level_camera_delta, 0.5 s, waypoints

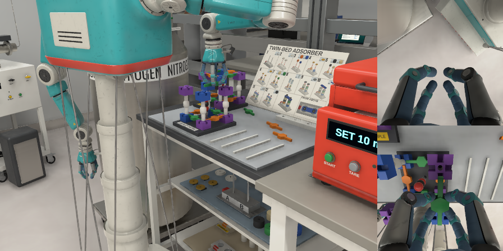R 83 308 1324, 1 100 0, -17 1 -99, 25, tips 0 -20 122, 19 0 122, 0 19 122, -19 0 123. L -489 769 1508, 0 100 0, 76 0 -64, 20, tips 0 17 123, 17 0 123, 0 -17 123, -17 0 123. Base. Camera 1361, -1 34 94, 100 4 0

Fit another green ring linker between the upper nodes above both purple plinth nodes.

R500513499502498501485t500513494i481500490m500481491r519500490 L500500500500500500499t500500500i500500500m500500500r500500500 B500500500
